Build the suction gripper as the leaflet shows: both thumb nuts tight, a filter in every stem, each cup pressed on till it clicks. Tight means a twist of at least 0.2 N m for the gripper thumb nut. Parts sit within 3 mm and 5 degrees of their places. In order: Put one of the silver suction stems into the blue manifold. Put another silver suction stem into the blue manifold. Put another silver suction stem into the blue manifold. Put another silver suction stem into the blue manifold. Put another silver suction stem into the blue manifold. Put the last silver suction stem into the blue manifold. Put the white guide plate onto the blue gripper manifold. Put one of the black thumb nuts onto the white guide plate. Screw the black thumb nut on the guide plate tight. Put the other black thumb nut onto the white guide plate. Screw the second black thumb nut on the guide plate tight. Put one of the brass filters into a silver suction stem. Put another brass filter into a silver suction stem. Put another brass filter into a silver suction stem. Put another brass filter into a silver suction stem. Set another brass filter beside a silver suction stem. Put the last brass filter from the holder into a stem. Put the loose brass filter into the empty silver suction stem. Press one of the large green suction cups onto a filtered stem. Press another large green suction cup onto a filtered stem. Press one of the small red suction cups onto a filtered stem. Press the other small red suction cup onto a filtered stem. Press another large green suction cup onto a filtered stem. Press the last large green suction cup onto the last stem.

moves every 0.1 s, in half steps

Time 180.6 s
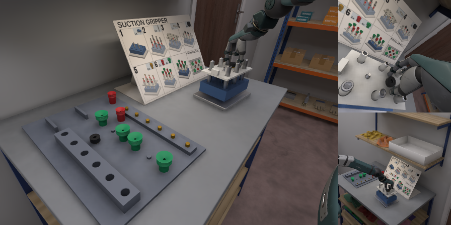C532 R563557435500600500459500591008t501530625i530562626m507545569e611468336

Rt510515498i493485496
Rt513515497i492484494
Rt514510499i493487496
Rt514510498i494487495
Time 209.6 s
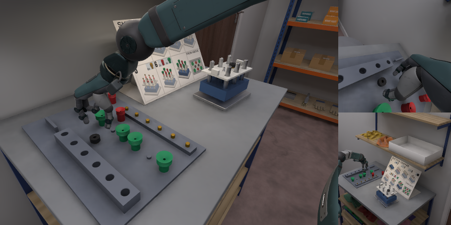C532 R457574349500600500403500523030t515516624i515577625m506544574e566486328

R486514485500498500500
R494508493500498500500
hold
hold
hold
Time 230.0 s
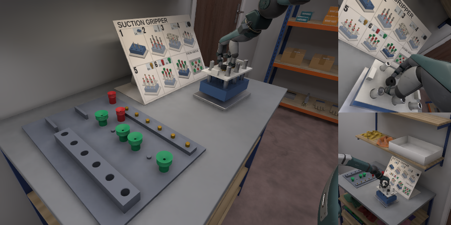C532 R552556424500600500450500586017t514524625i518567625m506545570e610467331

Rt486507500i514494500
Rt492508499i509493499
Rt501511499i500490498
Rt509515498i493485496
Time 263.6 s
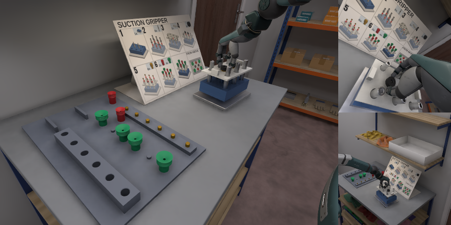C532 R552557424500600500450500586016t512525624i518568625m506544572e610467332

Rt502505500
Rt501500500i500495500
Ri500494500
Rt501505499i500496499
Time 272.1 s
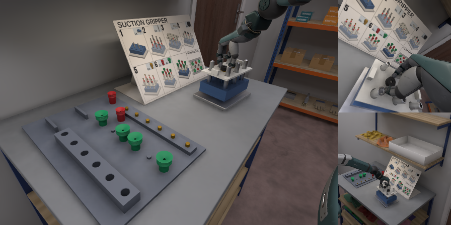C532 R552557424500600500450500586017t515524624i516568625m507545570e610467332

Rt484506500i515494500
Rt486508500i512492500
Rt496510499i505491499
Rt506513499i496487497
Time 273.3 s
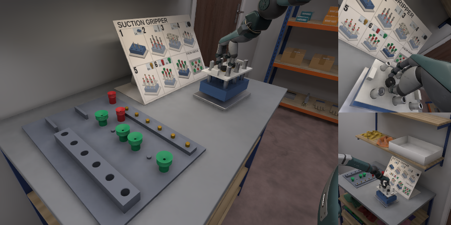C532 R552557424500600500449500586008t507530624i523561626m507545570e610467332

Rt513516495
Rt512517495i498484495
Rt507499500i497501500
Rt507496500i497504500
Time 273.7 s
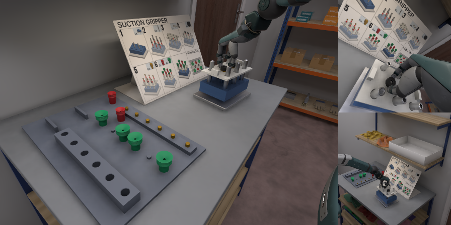C532 R552557424500600500449500586011t510529624i516563626m507545570e610467332

Rt506494500i498505500
Rt501497500i502503500
Rt492500500i509500500
Rt485505500i514496500
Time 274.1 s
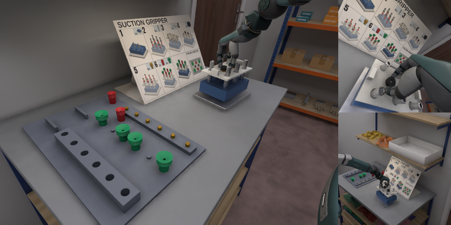C532 R552557424500600500450500586018t513524624i518567626m507545570e610467332

Rt485508500i515492500
Rt491509500i508492499
Rt502512500i499489498
Rt511515498i492485495
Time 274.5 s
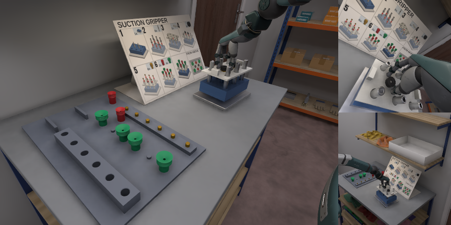C532 R552557424500600500450500586006t498531625i532560625m507545570e610467332

Rt513515497i491484494
Rt514509499i493488496
Rt514509498i493488495
Rt515510498i493488495
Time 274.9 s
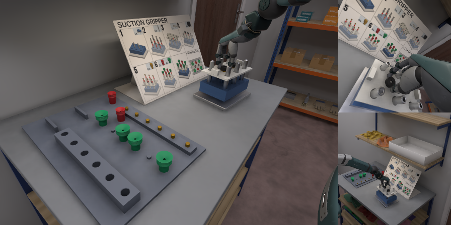C532 R552557424500600500450500586003t502534624i528558626m507545570e610467332

Rt515511497i493487494
Rt515512496i493487494
Rt516513495i493487494
Rt516514495i494487494
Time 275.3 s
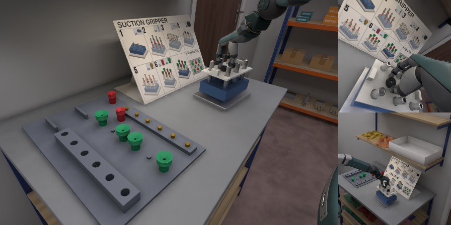C532 R552557424500600500449500586006t503532623i522560625m507545570e610467332

hold
Rt516516496
Rt511496501i496504500
Rt511493501i496507500
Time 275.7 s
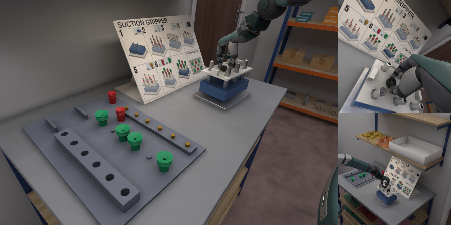C532 R552557424500600500449500586009t507529624i518562625m507545570e610467332

Rt508494500i498506500
Rt497498500i506502500
Rt488503500i513498500
Rt484507500i515493500
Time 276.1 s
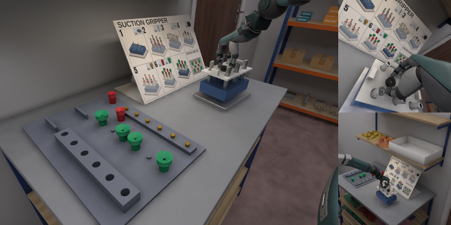C532 R552557424500600500450500586017t510524624i522567625m507545570e610467332

Rt488509500i511492500
Rt497510500i502490499
Rt508514499i495486497
Rt513516498i491484495
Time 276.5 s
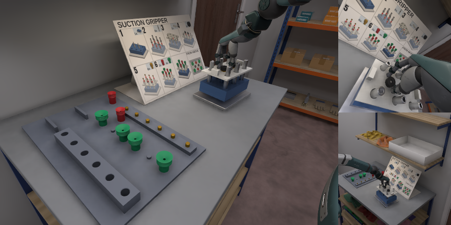C532 R552557424500600500450500586002t500535624i531558625m507545570e610467332

Rt514509499i492488496
Rt514508499i492488495
Rt515508498
Rt515510497i493488494
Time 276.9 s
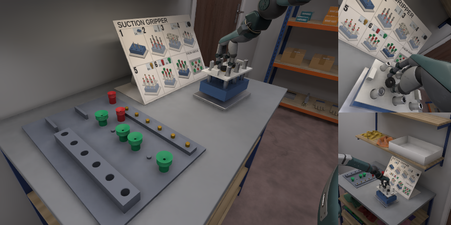C532 R552557424500600500450500586003t501534624i528558626m507545570e610467332

Rt516511497i493487494
Rt517512496i493487493
Rt518512496i494487494
Ri495486494
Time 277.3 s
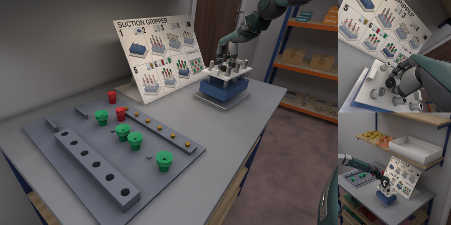C532 R552557424500600500449500586004t502534623i522560625m507545570e610467332

Ri497486495
Rt514511498i499487496
Rt514502500i499496498
Rt515493502i498505500
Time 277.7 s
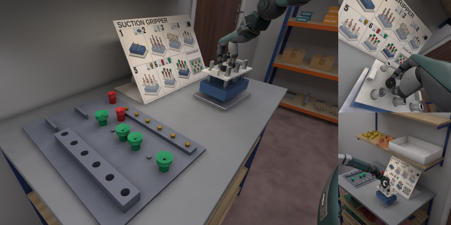C532 R552557424500600500449500586006t501532622i517561625m507545570e610467332

Rt515491502i498507500
Rt511494501
Rt502498500i500503500
Rt499499500i501501500
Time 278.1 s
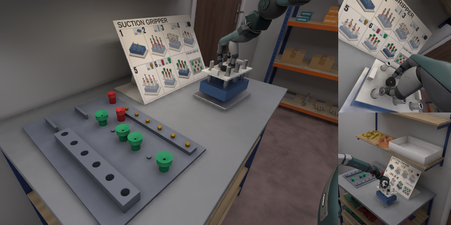C532 R552557424500600500449500586018t516523624i515568625m507545570e610467332

hold
Rt500501500i499500500m500500501
Ri499501500m500499504
Rm499500502
Rm499499503
Rt501504499i501496499m500499501
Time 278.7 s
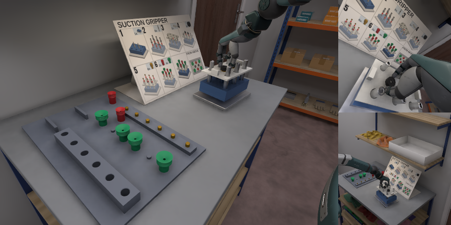C532 R552557424500600500450500586018t515524624i515569625m506544573e610467332

R500498500t500499500i500501500m500499502
R500496500t500503500i500497500m500500501
R500490500t500506499i500494499m500500498
R500484500t501511498i501489498m500500497
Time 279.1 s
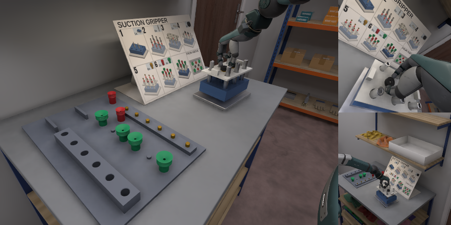C532 R552555424500600500450500586012t515527624i515565625m506543573e611467331

R500476500t500498501i500503501m500500501
R500464500
R500456500
R500454500
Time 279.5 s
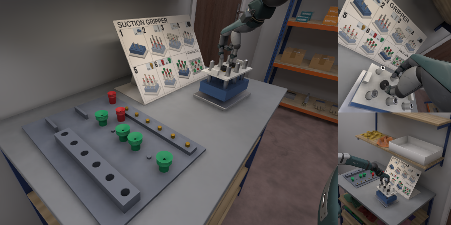C532 R552548424500600500450500586016t515525625i516569626m506543574e612466329

R500460500t500499500
R500476500
hold
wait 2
Rt500499500i499502500
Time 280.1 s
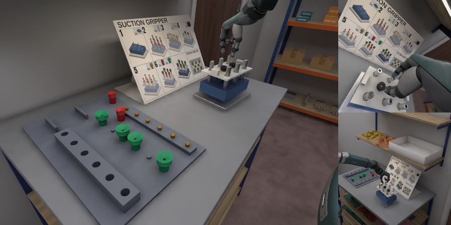C532 R552544424500600500450500586017t515524625i516569626m506543574e613466328

Rt500492501i499511501
Rt500479502i499524501
Rt500470500i500528499
Rt501475498i501525497
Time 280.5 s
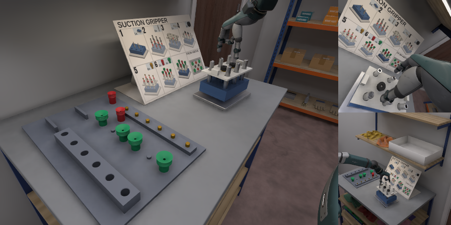C532 R552544424500600500450500586054t515500626i515595626m506543574e613466328

Rt500482496
hold
Ri500502499
hold
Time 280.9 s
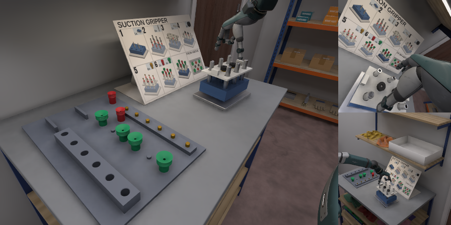C532 R552544424500600500450500586071t515488623i515605624m506543574e613466328

hold
Ri500501500
hold
hold
hold
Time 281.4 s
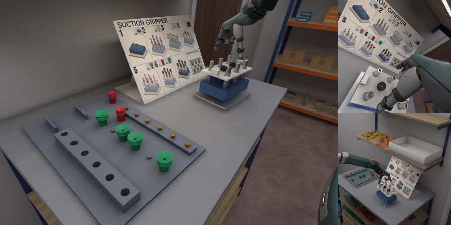C532 R552544424500600500450500586072t515488623i515606624m506543574e613466328

R492502486500498500500t501515502i500488502
R485506467500494500500t501517499
R474514445500488500500t500515498i500487501
R466522429500484500500t500510491i500489492
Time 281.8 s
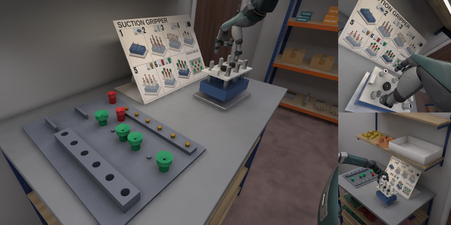C532 R550545418500600500446500584050t516504623i515593626m506543574e614466325

R457530414501482502500t500512484i500489488
R454536403501480502500i501489483
R453540399501476502500t501512490i501490488
R453542399501474502500t501511496i501490494
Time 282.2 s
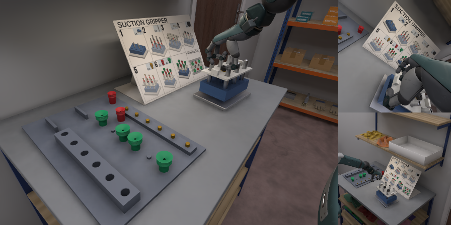C532 R541552400499600501434499575029t516516608i516577609m506543574e617465319

R451542399501474502500t501510499i501490499
R451544397501474502500t500502499i500499499m500500499
R450544396501474504500t500499500i501496500m500501500
R450544396501474504500t500498500i500498500m500501500
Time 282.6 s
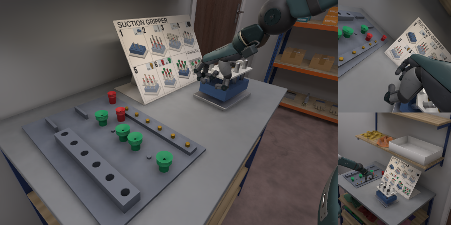C532 R532561380498600502421497562019t517524606i517571607m506544574e618465316

R452544395499472502500t500502500m500500501
R452542395499472502500t500502499i500498499m500499500
R453538399499472502500t500507498i501494497m500499497
R457534406499474502500t500501500i500498500m500500499
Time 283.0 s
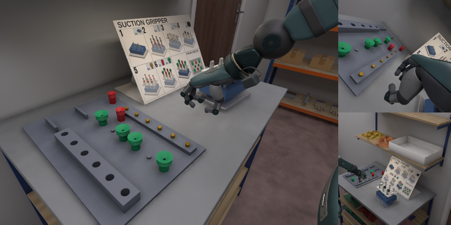C532 R524569363496600502412495547016t517525606i517568607m506543574e615465317

R465530425499480502500t501503499i501496499m500500498
R471524442499484502500t500499501i499503501m500500502
R480522458498490501500t500499501
R488518470498494501500i499503501
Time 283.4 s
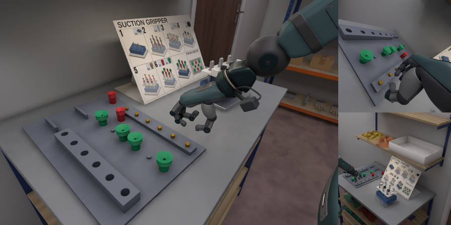C532 R518575348495600502406495535012t517527606i517566607m506543574e610465318

R493514483
R497510490500498500500
hold
hold
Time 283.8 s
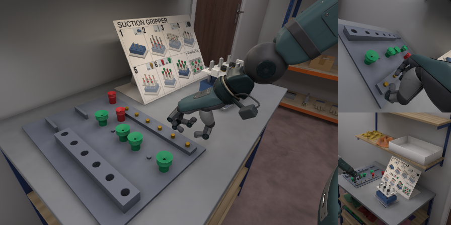C532 R517577346495600501406495533014t517527606i517567607m506543574e609466319

hold
R498512501t501505500i501495500
R498524501
R500534500
R500534500t500502500i500495500
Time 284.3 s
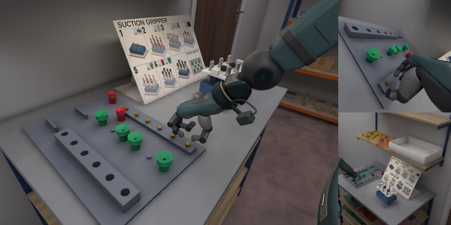C532 R517581346495600501406495533007t518531606i518563607m506543574e605466320

R500530500i500495500
R500522500t499501500
Rt500503500i501495500
Rt500504500i501495500
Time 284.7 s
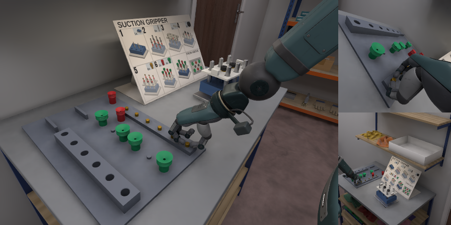C532 R517586346495600501406495533003t517532607i518558608m506543574e601467321

Rt500501500
Rt500500499i500499499
Rt500503498i500497498m500500497
Rt501504497i500497497
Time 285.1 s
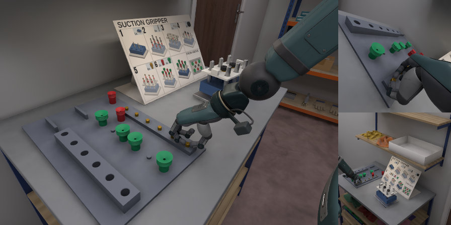C532 R517586346495600501406495533002t517533606i519556608m506543574e601467321

Rt501505498i501496498m500500497
Rm500500497
Rm500500497
R500492500m500500497
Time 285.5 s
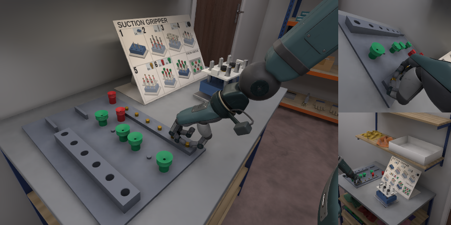C532 R517586346495600501406495533001t518534606i519556608m506543570e601467321

R501484502m500500497
R504474505
R510466512500504500500m500500497
R521462531500510500500
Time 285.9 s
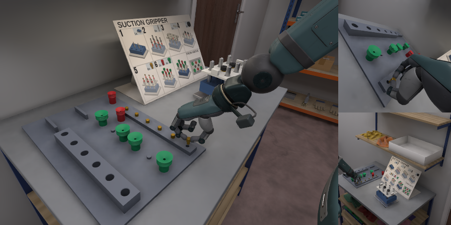C532 R518581347495600501406495534001t518534606i519556608m506543566e606466320

R535462551500516500500i500495498m500500497
R548464570500522500500
R558464583500526500500
R563462591502528499500m500501499
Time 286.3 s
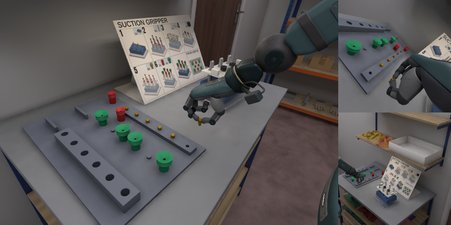C532 R526573360495600502412495547001t518534606i518556608m506543564e615465317

R564460594502530499500
R564458596500530500500
R564456596499530498500
R566456594501530498500
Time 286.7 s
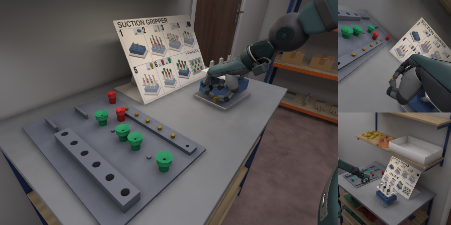C532 R538565378495600503424495565001t518534606i518556608m506544563e621465314

R566456594502530499500
R568458595502530499500
R569460597501528498500
R567464598501528498500
